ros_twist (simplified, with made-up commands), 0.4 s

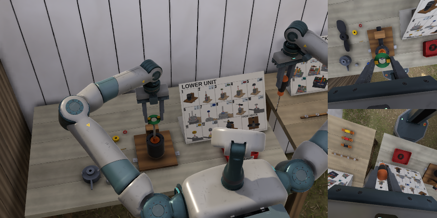R 511 -433 1200, 0 1 -100, -5 100 1, 29. L 566 124 1109, 0 0 -100, -10 -100 0, 56. Camera -557 356 2287, 69 -17 -70, -27 -96 -3

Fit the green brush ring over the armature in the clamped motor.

right_twist: {linear: {x: 0.000, y: -0.001, z: 0.000}, angular: {x: 0.00, y: 0.00, z: 0.00}}
right_gripper: {position: 0.000}
left_twist: {linear: {x: 0.002, y: 0.002, z: -0.049}, angular: {x: 0.00, y: 0.00, z: 0.00}}
left_gripper: {position: 0.046}
